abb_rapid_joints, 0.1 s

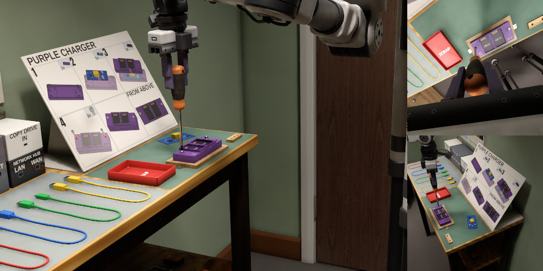R joints -70 108 80 121 69 89 -17, 633 43 196, -1 0 -100, -57 -82 1, 33. Torso joints 614. Camera 293 1515 518, 18 -94 -29, -98 -18 -5
MoveAbsJ [-70.2,108.3,79.9,120.8,68.7,89.0,-17.4], vmax, fine, tool0;
g_MoveTo 33.5;
Set_torso [614.1];

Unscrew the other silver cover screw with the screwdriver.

MoveAbsJ [-70.5,109.0,80.7,120.4,68.2,88.1,-48.0], vmax, fine, tool0;
g_MoveTo 23.9;
Set_torso [612.9];
